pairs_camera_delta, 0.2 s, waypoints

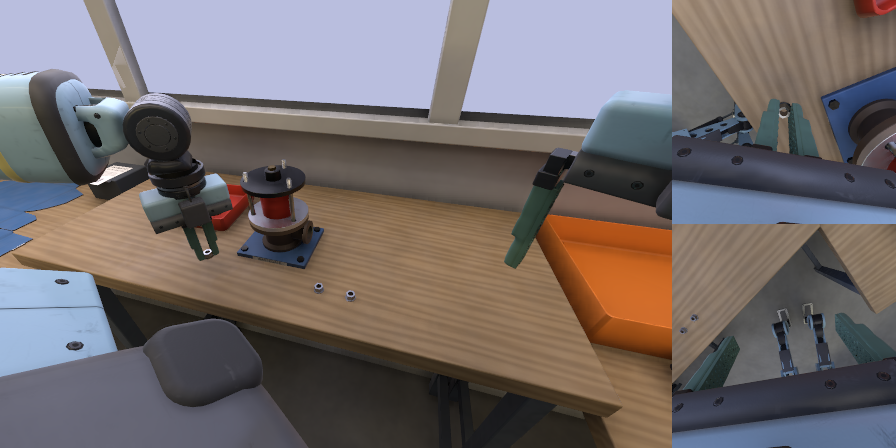R 196 47 191, 0 81 58, 70 42 -58, 110. L -224 44 467, -1 81 59, 80 -35 49, 12. Camera 357, 0 -81 -58

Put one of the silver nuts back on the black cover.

R: position x=+0 y=+0 z=+0 | L: position x=+1 y=-24 z=-17 rotation rx=-0.4 ry=-1.6 rz=-1.2 grip=-12
